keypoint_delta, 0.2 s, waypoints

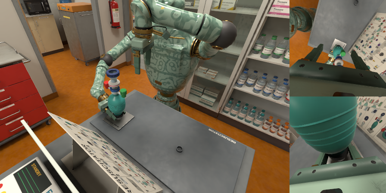R -133 576 581, 70 31 -64, -67 0 -74, 56. L -2 270 566, 0 100 0, -42 -1 -91, 90. Base. Camera 625, 1 61 79, 100 -2 0

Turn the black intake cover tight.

R501507500493502494505502508 L499501499500499500500499500 B500500500
